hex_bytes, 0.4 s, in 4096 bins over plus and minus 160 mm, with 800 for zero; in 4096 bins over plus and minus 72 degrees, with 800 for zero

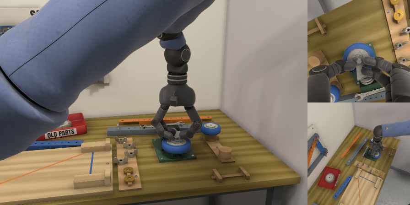R 68 366 790, 0 100 -1, -96 1 28, 15, tips 0 -19 158, 15 21 160, -15 17 159. Base. Camera 434, -1 30 95, 100 2 0

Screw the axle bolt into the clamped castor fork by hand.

81A83C8027FD802340E658008008008007E57F8800800800800800800
